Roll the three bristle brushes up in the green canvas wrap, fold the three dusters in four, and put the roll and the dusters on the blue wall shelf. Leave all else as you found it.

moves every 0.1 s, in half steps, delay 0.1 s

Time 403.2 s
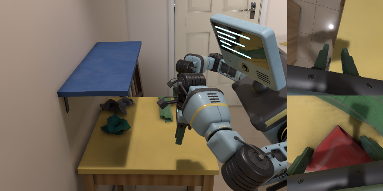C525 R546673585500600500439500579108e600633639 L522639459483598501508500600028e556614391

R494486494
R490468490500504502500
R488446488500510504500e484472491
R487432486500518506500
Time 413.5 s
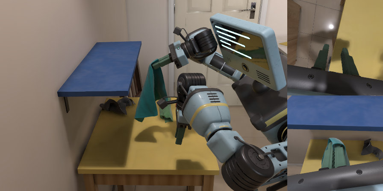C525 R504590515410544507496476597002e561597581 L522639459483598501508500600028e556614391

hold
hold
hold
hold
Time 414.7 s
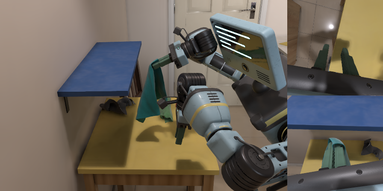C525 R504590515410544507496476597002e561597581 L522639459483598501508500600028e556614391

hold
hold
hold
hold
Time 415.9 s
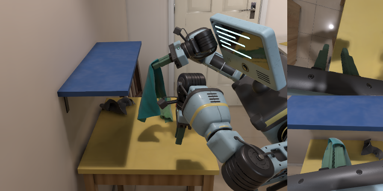C525 R504590515410544507496476597002e561597581 L522639459483598501508500600028e556614391

hold
hold
hold
hold
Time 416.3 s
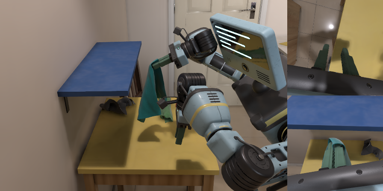C525 R504590515410544507496476597002e561597581 L522639459483598501508500600028e556614391

hold
hold
hold
hold
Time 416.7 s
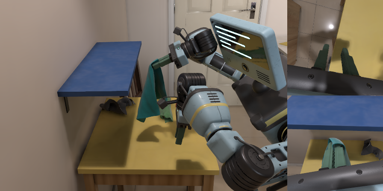C525 R504590515410544507496476597002e561597581 L522639459483598501508500600028e556614391

hold
hold
hold
hold
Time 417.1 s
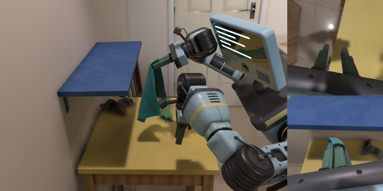C525 R504590515410544507496476597002e561597581 L522639459483598501508500600028e556614391

L500500500500500500503
L500500502502504502500
L502502504504510506500
L504502506506516510500
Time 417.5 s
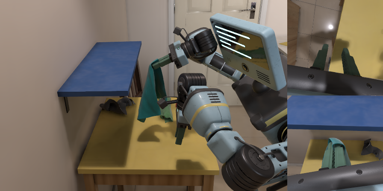C525 R504590515410544507496476597002e561597581 L522639459482598503510499599031e556614390

L504504510508520512504
L505504514511524514500
L505506514513526514500
L505504516515528515500
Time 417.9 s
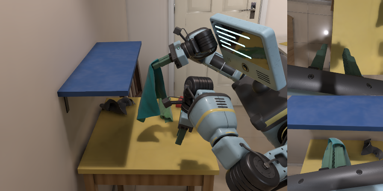C525 R504590515410544507496476597002e561597581 L523640462473595515528493596035e559618385

L503506518515528515505
L503506518513528516500
L501506518513528516500
L501506520511528518500
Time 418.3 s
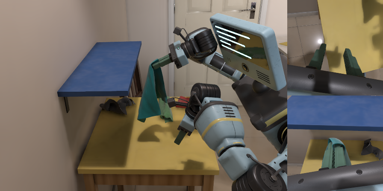C525 R504590515410544507496476597002e561597581 L524641465467589531549488587040e561623381

L499508520509526520500
L499508522509526522500
L499508522509526522503
L499510522509526520500
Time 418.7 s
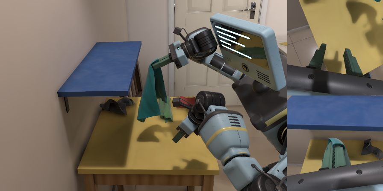C525 R504590515410544507496476597002e561597581 L524642469462582542564491576040e563627378

L499510524507526520504
L499508524507524518500e508514492
L499506518507520516500
L498506512504514512500
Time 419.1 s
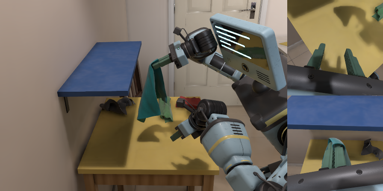C525 R504590515410544507496476597002e561597581 L524645475459573554579498562044e566632375

L500504510502508508500
L500502506502504504500
hold
hold
